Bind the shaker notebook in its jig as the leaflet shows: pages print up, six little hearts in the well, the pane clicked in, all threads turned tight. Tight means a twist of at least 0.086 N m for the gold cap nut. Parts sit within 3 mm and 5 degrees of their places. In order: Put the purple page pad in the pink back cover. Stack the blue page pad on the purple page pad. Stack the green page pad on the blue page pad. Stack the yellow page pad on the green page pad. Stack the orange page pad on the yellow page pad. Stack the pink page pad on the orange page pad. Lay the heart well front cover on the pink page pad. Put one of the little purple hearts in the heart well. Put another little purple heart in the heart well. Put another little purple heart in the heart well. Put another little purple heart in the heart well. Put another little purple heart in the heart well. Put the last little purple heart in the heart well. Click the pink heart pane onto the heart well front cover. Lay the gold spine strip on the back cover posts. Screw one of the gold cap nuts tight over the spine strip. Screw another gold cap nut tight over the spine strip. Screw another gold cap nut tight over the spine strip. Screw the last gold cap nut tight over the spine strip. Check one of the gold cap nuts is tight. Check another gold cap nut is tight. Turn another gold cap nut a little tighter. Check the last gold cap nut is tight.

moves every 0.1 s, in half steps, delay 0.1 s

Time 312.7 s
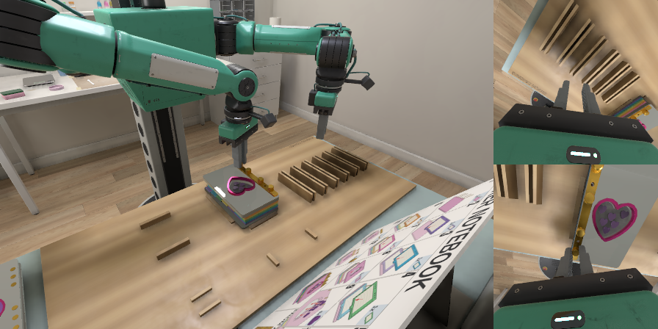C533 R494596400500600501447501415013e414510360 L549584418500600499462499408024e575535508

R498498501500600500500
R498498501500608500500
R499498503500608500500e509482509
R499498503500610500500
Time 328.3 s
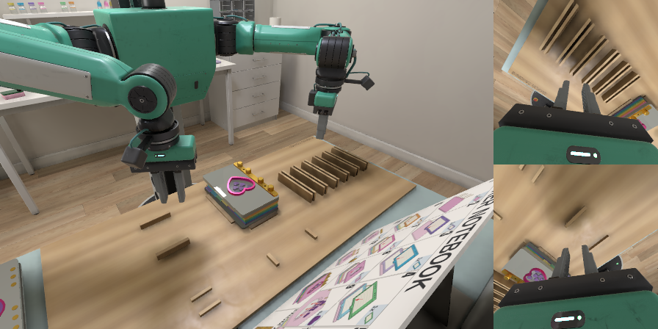C533 R460586351501600500401501487024e368508354 L549584418500600499462499408024e575535508

R457494474500480500500
R478496486501490502500
R491498495501496502500
R498498501
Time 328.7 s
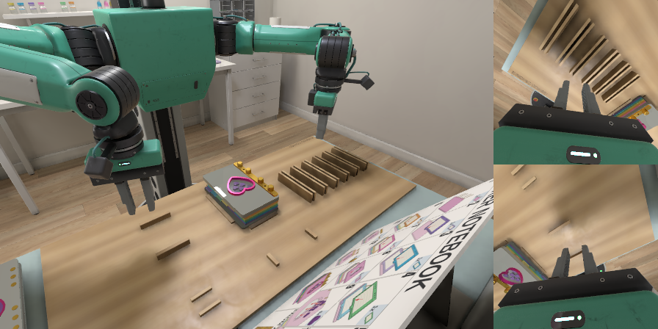C533 R449585344500600500404500471024e358510355 L549584418500600499462499408024e575535508

hold
hold
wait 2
R502500504
R503500505
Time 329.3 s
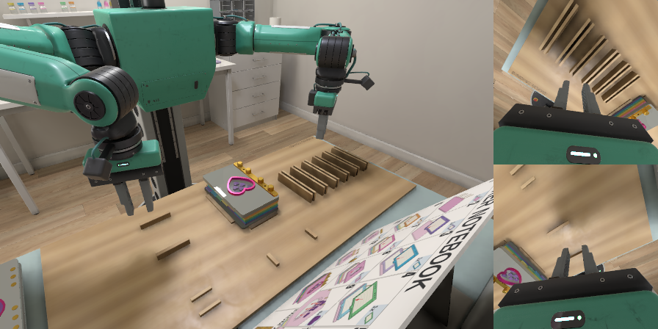C533 R449585344500600500404500471024e357510355 L549584417500600499461499408024e575535508

hold
hold
hold
hold
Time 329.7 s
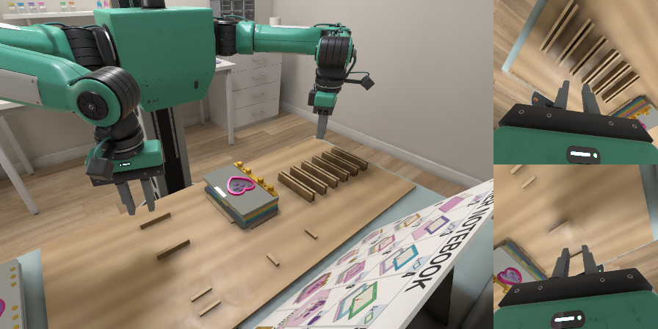C533 R449585344500600500404500470024e358510355 L549584417500600499461499408024e575535508

hold
hold
hold
hold
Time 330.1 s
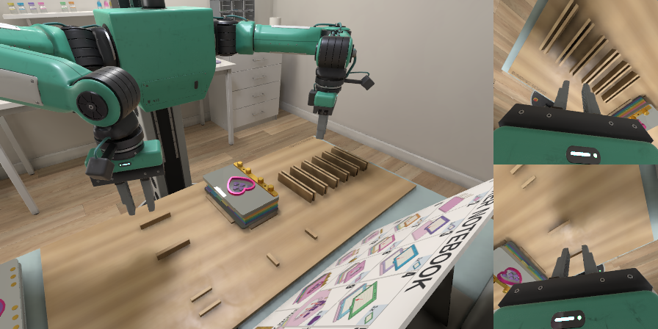C533 R449585344500600500404500471024e358510355 L549584417500600499462499408024e575535508

hold
hold
hold
hold
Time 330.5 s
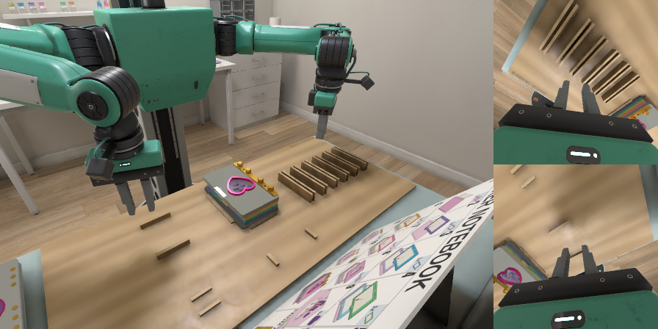C533 R449585344500600500404500471024e358510355 L549584418500600499462499408024e575535508

done
